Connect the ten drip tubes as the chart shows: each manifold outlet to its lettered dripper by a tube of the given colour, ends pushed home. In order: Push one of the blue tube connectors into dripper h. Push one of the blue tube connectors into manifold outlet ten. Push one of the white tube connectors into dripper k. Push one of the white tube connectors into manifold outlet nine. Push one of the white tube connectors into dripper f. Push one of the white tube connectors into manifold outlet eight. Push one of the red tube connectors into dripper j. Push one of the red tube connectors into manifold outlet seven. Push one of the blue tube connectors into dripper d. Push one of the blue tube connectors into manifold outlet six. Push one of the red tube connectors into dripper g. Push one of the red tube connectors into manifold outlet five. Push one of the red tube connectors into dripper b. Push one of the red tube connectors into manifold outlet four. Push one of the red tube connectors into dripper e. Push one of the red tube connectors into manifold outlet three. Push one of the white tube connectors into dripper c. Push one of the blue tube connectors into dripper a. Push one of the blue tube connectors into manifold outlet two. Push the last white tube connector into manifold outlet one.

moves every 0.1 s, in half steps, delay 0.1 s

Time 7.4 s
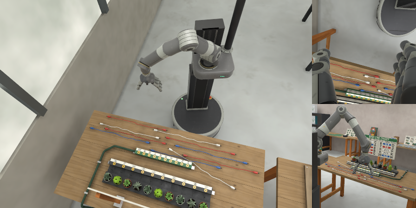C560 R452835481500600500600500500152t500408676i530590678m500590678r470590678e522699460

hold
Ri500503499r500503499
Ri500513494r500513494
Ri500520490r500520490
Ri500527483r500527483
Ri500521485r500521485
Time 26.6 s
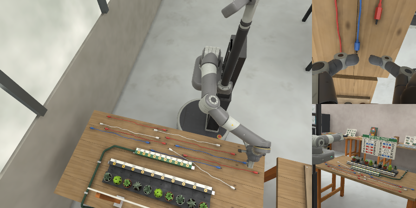C560 R626873344500600501521499598020t500477658i530625656m500520660r470625657e552771401

R500522502
R500510500
hold
hold
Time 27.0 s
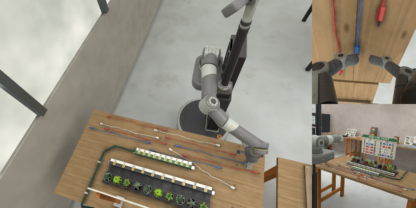C560 R625878344500600500521500598020t500477658i530625656m500520660r470625657e553775401

hold
hold
R498506494500504500500
R494514486500506500500
R491524482500508500500
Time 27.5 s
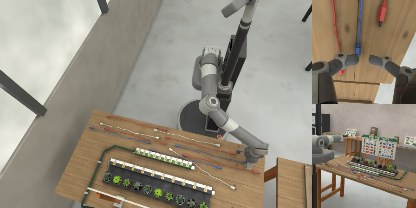C560 R624880342500600500524500597020t500477658i530625656m500520660r470625657e553776401

R491530482498510500500
R496532490
R498528498
R500522500500500500500
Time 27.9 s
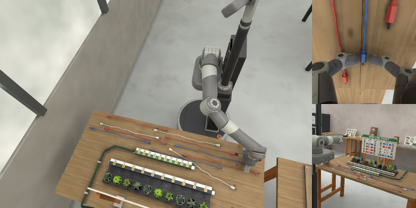C560 R623886340500600500528500596020t500477658i530625656m500520660r470625657e555779401

R500514500
R500506500
Rt500504500m500496500
hold
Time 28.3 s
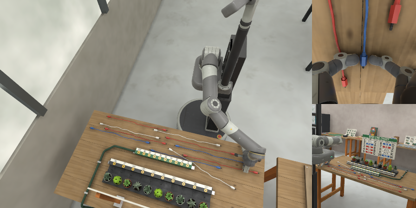C560 R623888339500600500528500596019t500478657i530625656m500520660r470625657e556781401

R500506502t500504501m500496501
Rt500503501m500496501
Rt500498501m500496501
Rt500501499i500498502m500496498r500499501
Rr500497502
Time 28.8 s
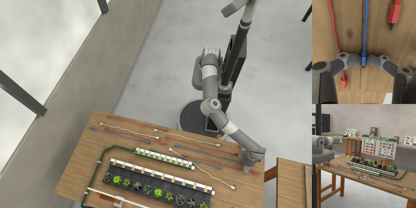C560 R623887339500600500528500596012t500481658i530625656m500515660r470625657e556781401

Rt500503499i500497503m500496498r500497503
Ri500496504r500497503
Ri500495504r500495504
Ri500495504r500498502
